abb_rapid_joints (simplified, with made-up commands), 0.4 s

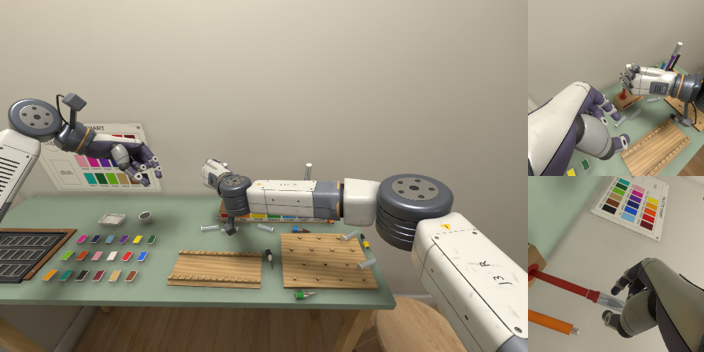R joints 89 4 -101 77 8 -45 17, 724 131 185, 93 -18 -31, 21 98 6, 15, tips 16 26 124, 17 68 125, 7 44 67, -10 42 59, -22 40 53. L joints 61 49 -26 83 94 -90 21, 585 280 262, -26 -57 -78, -95 31 8, 13, tips 15 -27 124, 15 -66 126, 6 -43 74, -10 -40 66, -21 -39 60. Torso joints 625. Base. Camera 139 1 557, 84 1 -55, 1 -100 0
T_ROB_R: MoveAbsJ [88.8,4.2,-100.9,76.6,7.8,-44.6,16.9], v10, fine, tool0;
T_ROB_R: g_MoveTo 15.0;
T_ROB_R: Set_thumb [15.8,26.1,123.7];
T_ROB_R: Set_index [17.2,67.8,125.3];
T_ROB_R: Set_middle [6.6,44.3,67.1];
T_ROB_R: Set_ring [-9.7,41.6,58.9];
T_ROB_R: Set_little [-21.7,40.5,52.9];
T_ROB_L: MoveAbsJ [61.5,49.4,-25.6,83.0,93.8,-89.8,20.8], v10, fine, tool0;
T_ROB_L: g_MoveTo 13.0;
T_ROB_L: Set_thumb [15.4,-26.7,124.4];
T_ROB_L: Set_index [15.3,-66.4,125.7];
T_ROB_L: Set_middle [6.2,-43.0,74.1];
T_ROB_L: Set_ring [-9.6,-39.9,65.8];
T_ROB_L: Set_little [-21.0,-38.7,60.0];
Set_torso [625.1];
Set_base [0.0,0.0,0.0];

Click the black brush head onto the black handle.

T_ROB_R: MoveAbsJ [89.5,4.9,-100.5,80.3,9.0,-47.5,16.5], v40, fine, tool0;
T_ROB_R: g_MoveTo 10.9;
T_ROB_R: Set_thumb [14.6,27.2,123.9];
T_ROB_R: Set_index [14.5,66.7,125.2];
T_ROB_R: Set_middle [6.6,43.3,74.1];
T_ROB_R: Set_ring [-9.7,40.6,65.9];
T_ROB_R: Set_little [-20.7,39.5,59.9];
T_ROB_L: MoveAbsJ [61.4,49.5,-25.6,83.1,93.8,-89.7,20.8], v10, fine, tool0;
T_ROB_L: g_MoveTo 13.1;
T_ROB_L: Set_thumb [15.4,-26.1,124.4];
T_ROB_L: Set_index [15.2,-66.1,125.7];
T_ROB_L: Set_middle [6.1,-43.2,74.3];
T_ROB_L: Set_ring [-9.7,-39.9,65.7];
T_ROB_L: Set_little [-20.8,-38.6,60.0];
Set_base [0.2,0.0,0.0];
